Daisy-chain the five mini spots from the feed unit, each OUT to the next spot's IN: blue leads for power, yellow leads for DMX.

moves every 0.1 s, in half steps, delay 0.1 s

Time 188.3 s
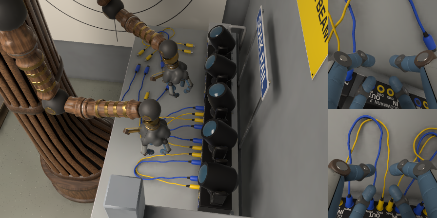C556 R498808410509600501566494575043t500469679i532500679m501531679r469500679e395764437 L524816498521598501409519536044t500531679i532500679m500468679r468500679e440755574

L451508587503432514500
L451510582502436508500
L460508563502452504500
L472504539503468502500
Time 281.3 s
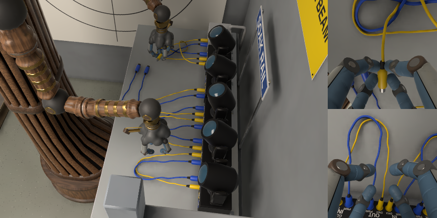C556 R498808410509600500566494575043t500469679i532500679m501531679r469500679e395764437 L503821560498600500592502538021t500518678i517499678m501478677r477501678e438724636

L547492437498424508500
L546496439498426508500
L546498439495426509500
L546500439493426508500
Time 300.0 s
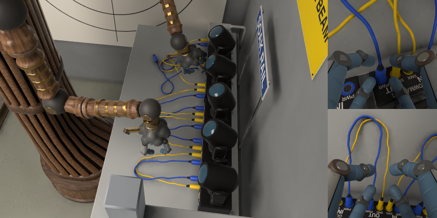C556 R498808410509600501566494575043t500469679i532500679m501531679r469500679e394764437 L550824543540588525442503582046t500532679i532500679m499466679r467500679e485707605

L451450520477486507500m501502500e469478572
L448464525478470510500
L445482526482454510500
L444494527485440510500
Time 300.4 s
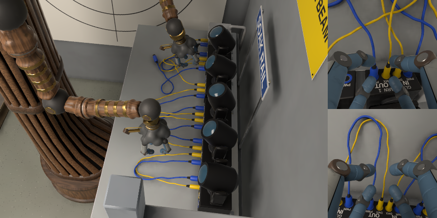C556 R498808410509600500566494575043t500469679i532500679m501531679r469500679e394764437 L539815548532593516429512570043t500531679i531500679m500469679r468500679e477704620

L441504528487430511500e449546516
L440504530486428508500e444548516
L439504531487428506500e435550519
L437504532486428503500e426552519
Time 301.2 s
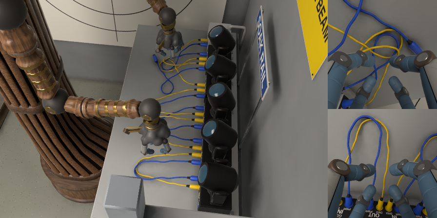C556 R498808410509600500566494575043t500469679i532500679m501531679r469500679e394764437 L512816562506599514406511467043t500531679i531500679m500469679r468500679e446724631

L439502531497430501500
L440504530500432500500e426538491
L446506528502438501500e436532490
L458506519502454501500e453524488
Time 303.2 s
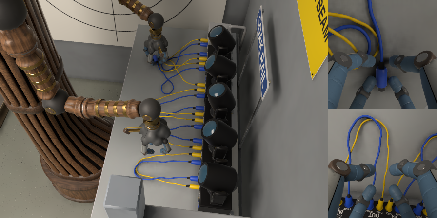C556 R498808410509600500566494575043t500469679i532500679m501531679r469500679e395764437 L494842570500600500454500411041t500530679i530500679m500470679r469500679e411742625

L496506500t500495500i495500500m500506500r505500500
Lt500495500i501500500m500501500r500500499
Lt500495500
Lt500495500r499500500
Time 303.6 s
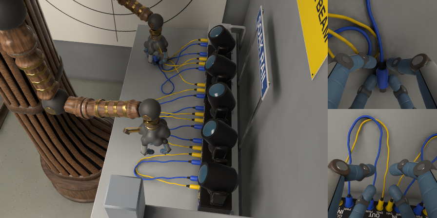C556 R498808410509600500566494575043t500469679i532500679m501531679r469500679e395764437 L495842570501600499454500411031t500523679i528499679m501473680r472500679e411742625

Lt500495500
Lt500495500i501501501
Lt500495500
Lt500496498i496501499m499507497r506499497
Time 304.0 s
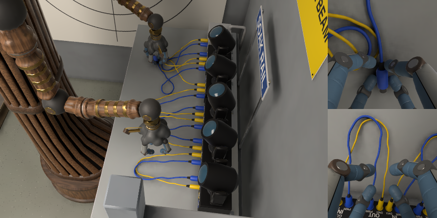C556 R498808410509600500566494575043t500469679i532500679m501531679r469500679e395764437 L495842570501600499454500411026t500518679i529499678m500472680r471501679e411742625

Lt500493495i490501496m500514494r513499494
Lt500490493i484501493m500519491r517499492
Lt500490495
L497498501i492500496
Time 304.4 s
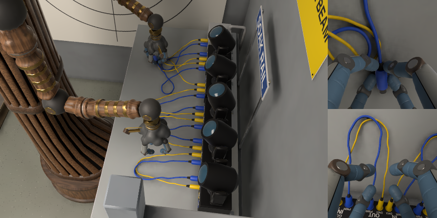C556 R498808410509600500566494575043t500469679i532500679m501531679r469500679e395764437 L494843570500600500454500411022t500516678i521500675m502474679r477501677e411742625

L498490499t500491496i493500497m498517492
L498478499r511498495
L501460494500508500500e514486515
L511444486501518498500e528480519
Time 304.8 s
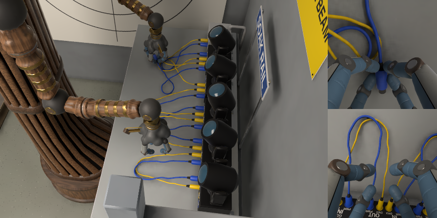C556 R498808410509600500566494575043t500469679i532500679m501531679r469500679e395764437 L494840570500600500453500412022t500516678i520499675m502474679r478502676e411742626

L525436473503534499500e553476517
L536436459503552499500
L547442449502564497500
L552450445501570494500
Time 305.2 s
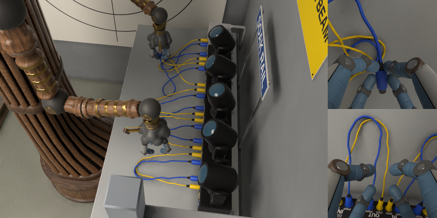C556 R498808410509600500566494575043t500469679i532500679m501531679r469500679e395764437 L501826563502600501428502431022t500516678i519499675m502474679r478502677e421736630

L550464444501572491500
L549476445499572490500e587458498
L550488448497570489500e581458497
L551494446493570489500e570462493
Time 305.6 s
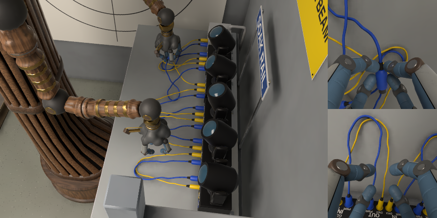C556 R498808410509600500566494575043t500469679i532500679m501531679r469500679e395764437 L513819551508600499402508480022t500516678i519499675m502474679r478502677e441728630

L551498446491570488500e561464492
L550500448487572487500e556464492
L551506449484572488500e554466488
L553510450481570489500e553470481
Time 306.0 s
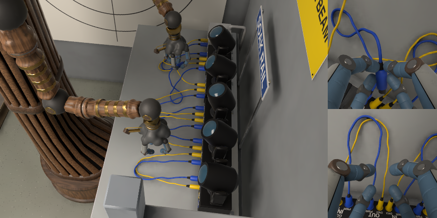C556 R498808410509600500566494575043t500469679i532500679m501531679r469500679e395764437 L525820539512598486407516533022t500516678i519499675m502474679r478502677e456719629

L549522453479564492500e555476470
L548534459480556495500e566470460
L543534470486540496500e547490456
L536530482490522497500
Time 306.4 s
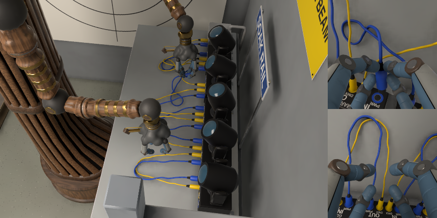C556 R498808410509600500566494575043t500469679i532500679m501531679r469500679e395764437 L537825528506595468432527568022t500516678i519499675m503474679r478502677e469712622

L521522492
L510512499498502499500
L503504502
hold
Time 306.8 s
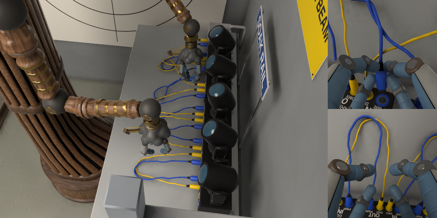C556 R498808410509600500566494575043t500469679i532500679m501531679r469500679e394764437 L542830526504594465438530572022t500516678i519499675m503474679r478502676e473714616

hold
L510504499500502493500
L522506499498506487500
L524504498498506487500
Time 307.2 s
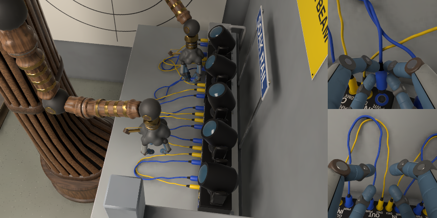C556 R498808410509600500566494575043t500469679i532500679m501531679r469500679e394764437 L544830526507593464440532573022t500516678i519499675m503474679r478502676e472715615

L523500497
L516498496500500496500
L512498496499500497500
L509498496
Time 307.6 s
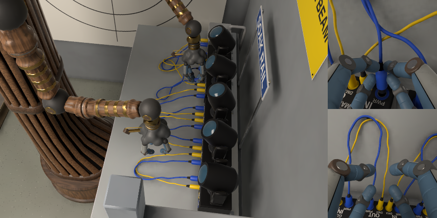C556 R498808410509600500566494575043t500469679i532500679m501531679r469500679e394764437 L549831526511593464443536574022t500516678i519499675m503474679r478502677e473716614

L508498498
L508498498m496516493
L511498497
Lt500490494r507495496
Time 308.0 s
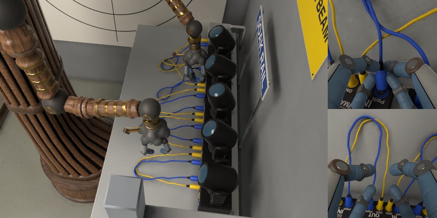C556 R498808410509600500566494575043t500469679i532500679m501531679r469500679e394764437 L550831526511592463442536573022t500516679i519500675m503475679r481504676e473716613

Lr505493497
hold
hold
L504498500499498490500t500481488i483500490m495527484r515492491e497498505
L504498500498496480500t500471479i470500478m496541471r529492479
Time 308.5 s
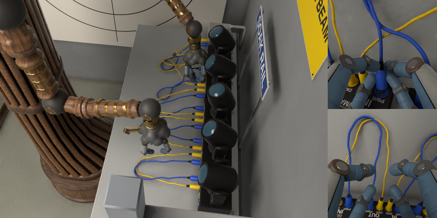C556 R498808410509600500566494575043t500469679i532500679m501531679r469500679e395764437 L550831526512592463442537573022t500517679i519500675m503475679r482505675e473716612

L502496501495494476500t501467476i465500473m495546465r534493474
L502492501495492474500
L504490500495490474500t501469477i466502475r532492476
L509486501495492476500t501469477i467503475m492542467
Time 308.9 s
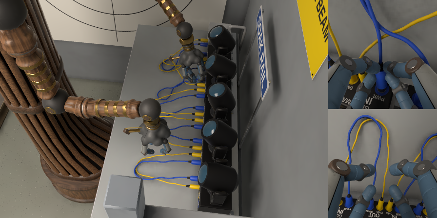C556 R498808410509600500566494575043t500469679i532500679m501531679r469500679e394763437 L550831526530587462446549569016t500515677i517498673m506479677r485506674e466720618

L515484502496494484500t501469477m491542468r530490477
L520482502t500470478i469502476m493540469r533493473
L526482504
L527486502
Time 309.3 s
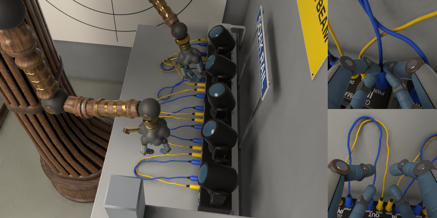C556 R498807410509600500566494575043t500469679i532500679m501531679r469500679e395763437 L550830526538584461448554566012t500515677i516498672m509484675r487509673e458725620

L531486502
L534486502
L535490500
L534492502
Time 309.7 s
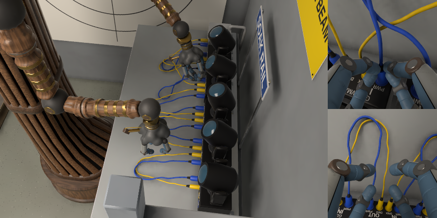C556 R498807410509600500566494575043t500469679i532500679m501531679r469500679e395763437 L552828526537585462447553566011t500515677i516498673m511485675r487510673e460723620

L534492502
hold
hold
L520494502t500484490i483501489m495520487r517496489
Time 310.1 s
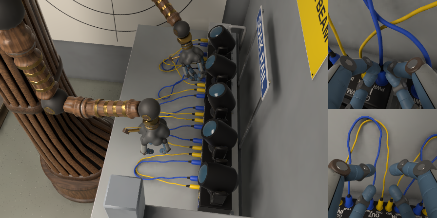C556 R498807410509600500566494575043t500469679i532500679m501531679r469500679e395763436 L552828526536585462447553566011t500515677i516498673m511485675r488510673e461723619

L505496503t500499500i499500500m500501500r501500500
L499498502t500501500i501500500m500499500r499500500e489506507
L493498500500500496500t500501500i502500500m500498500r498500500e491504507
L493500500t500501499i502500500m500498499r498500499
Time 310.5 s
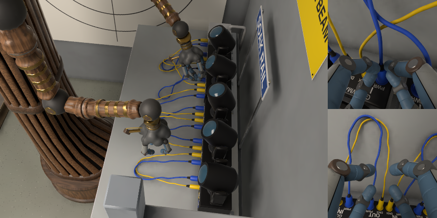C556 R499808410509600500566494575043t500469679i532500679m501531679r469500679e395763436 L552828526538584462448554566015t500518679i517498673m510483676r486510674e460723620

L493500500t500498499i499500500m500502499r501500499
L491492504t500506499i506501501m499496500r495499500
L487486506t500514500i518502504m496489502r486496503
L478472506505498503500t500514501i519502505m496488502r485496504
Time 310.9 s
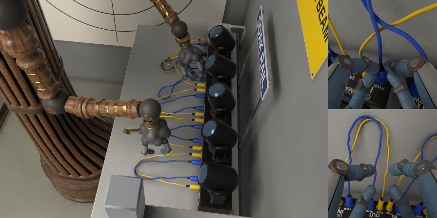C556 R498808410509600500566494575043t500469679i532500679m501531679r469500679e395764437 L551827527539584462448554566020t500520677i520498673m510481675r483509673e458724622

L468460502510498506500t500505501i509502504m492494502r492493504
L458450496518496509500t500505501i507501503m494493502r492494503
L447444492526494511500t500509500i510500501m495489501r489495502
L432446492528496512500t500510500i509500501e528476500
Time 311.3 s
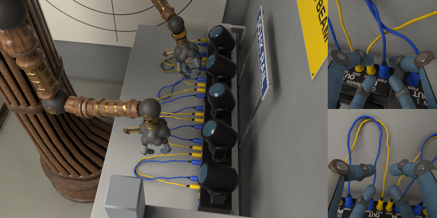C556 R498808410509600500566494575043t500469679i532500679m501531679r469500679e395764437 L543819528535589471444545570042t500531679i535500678m502470678r470502678e456722625

L419454499526498511500i505500500e523476504
L410462507523500509500i499500500e509482508
L405466511521500508500i497500500e501488510
L401468513516500507500e496488514
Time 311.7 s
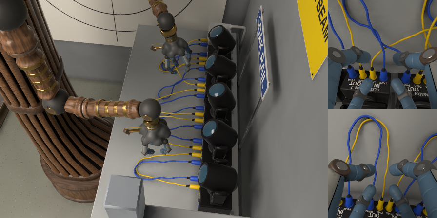C556 R498808410509600500566494575043t500469679i532500679m501531679r469500679e395764437 L525809529530595488441528576060t500540678i542500679m501461678r461500679e459718627

L401468513513500505500
L406470514509500505500
L414474512507500504500
L435480508
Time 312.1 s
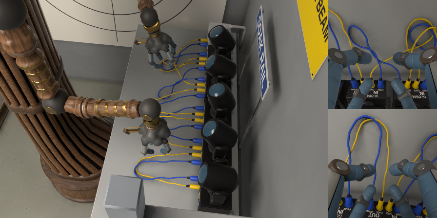C556 R498808410509600500566494575043t500469679i532500679m501531679r469500679e395764437 L504803532527596496440520577060t500540678i540500679m501461678r461500679e455716632

L457486505
L477494503
hold
hold
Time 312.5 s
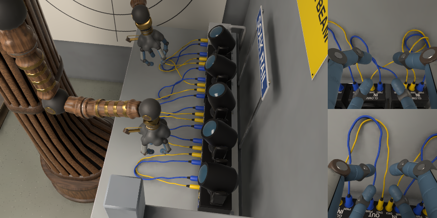C556 R498808410509600500566494575043t500469679i532500679m501531679r469500679e395764437 L497800534526596497440519578060t500540678i540500679m501461678r461500679e452716635

hold
L497498498
hold
hold
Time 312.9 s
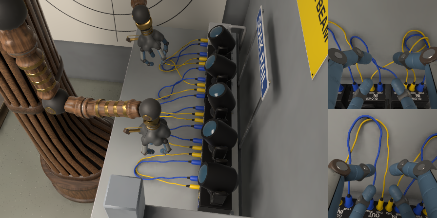C556 R498808410509600500566494575043t500469679i532500679m501531679r469500679e395764437 L497800533526597497440518578060t500540678i540500679m501461678r461500679e452716634

hold
hold
hold
hold
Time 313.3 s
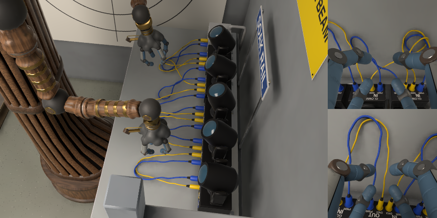C556 R498808410509600500566494575043t500469679i532500679m501531679r469500679e395764437 L497800533526597497440518578060t500540678i540500679m501461678r461500679e452716634

done
